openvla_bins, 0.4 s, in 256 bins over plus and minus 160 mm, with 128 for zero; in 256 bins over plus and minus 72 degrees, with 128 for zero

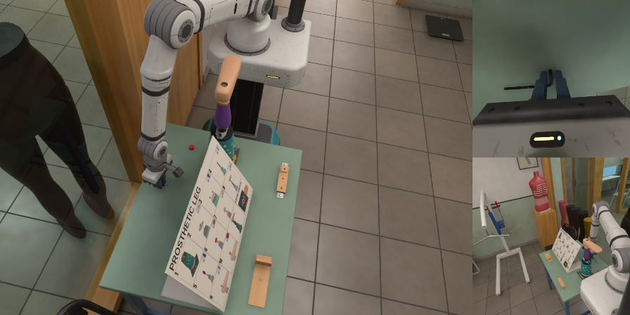R -265 90 1244, -7 56 83, -41 74 -53, 14. Base. Camera 1105, 6 -56 -82

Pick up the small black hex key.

128 128 128 128 128 128 0 128 128 128
